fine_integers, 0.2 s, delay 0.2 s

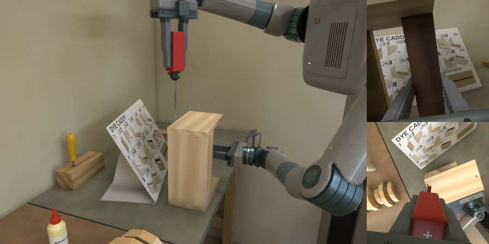R 595 -27 466, 0 0 -100, -89 -46 0, 42. L 479 -163 135, 85 -52 0, -52 -85 0, 50. Base. Camera 733 763 538, -19 -93 -30, -98 20 0
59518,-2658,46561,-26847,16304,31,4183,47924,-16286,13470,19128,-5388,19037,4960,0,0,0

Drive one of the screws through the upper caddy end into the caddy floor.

59470,-2589,46338,-26848,16166,107,3151,47874,-16292,13481,19138,-5403,19015,3948,0,6,6
